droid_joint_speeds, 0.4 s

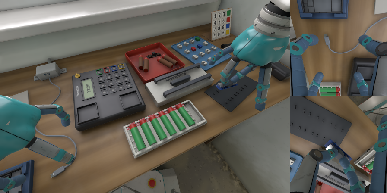R joints 61 62 -85 121 68 -70 -26, 345 -251 80, 0 0 -100, -21 98 0, 8, tips 0 -11 123, 85 0 117, 0 11 123, -75 0 122. L joints 43 44 -75 136 -129 96 159, 233 165 74, 0 1 -100, 46 89 1, 91, tips 0 52 123, 52 0 123, 0 -52 123, -52 0 123. Torso joints 507. Base. Head -7 53. Camera 149 -9 312, 59 -7 -80, -12 -99 0

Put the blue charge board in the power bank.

[-0.19, -0.43, 0.19, 0.09, -0.23, -0.37, 2.29, 1.00, 0.000, 0.000, 0.000, 0.000, 0.000, 0.000, 0.000, 0.000, 0.000, 0.000, 0.000, 0.000, 0.00, 0.00, 0.00, 0.00, 0.00, 0.00, 0.00, 0.28, 0.000, 0.000, 0.000, 0.000, 0.000, 0.000, 0.000, 0.000, 0.000, 0.000, 0.000, 0.000, 0.001, 0.000, 0.000, 0.000, 0.00, 0.00]
